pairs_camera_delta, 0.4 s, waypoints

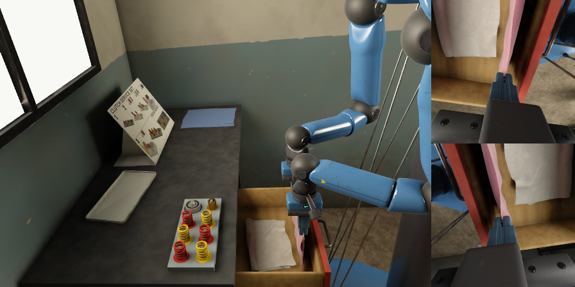R 278 175 1167, 9 87 48, -99 4 12, 2. L 263 259 1014, 10 88 47, 99 -4 -12, 2. Base. Camera 1545, -9 -87 -48

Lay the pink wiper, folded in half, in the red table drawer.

R: position x=-85 y=+75 z=+49 rotation rx=-0.1 ry=+0.0 rz=+0.0 grip=-2 | L: position x=-84 y=+76 z=+49 grip=-2 | base forward=+0 left=+0 turn_left=+0.0
